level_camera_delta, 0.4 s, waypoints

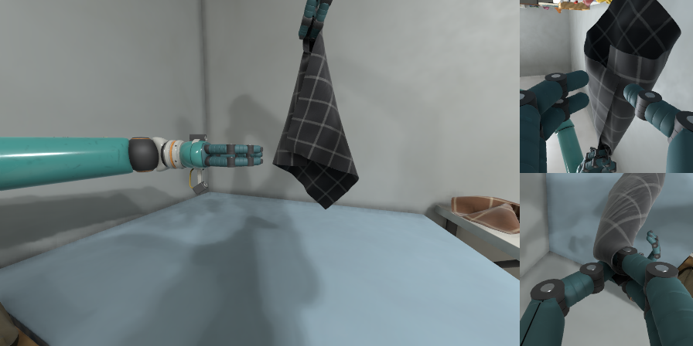R 96 -230 375, -20 93 31, -4 31 -95, 0, tips 0 2 142, 12 0 146, -12 6 149. L -11 13 364, 100 0 0, 0 0 100, 32, tips 0 25 145, 12 -24 146, -12 -24 146. Base. Head -5 8. Camera 197, 0 14 99, 100 0 0

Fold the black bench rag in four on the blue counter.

R500500501500491500501t500520486i500479487m500473484 L508501504500503499501t500499500i500500500m500500500 B500500500
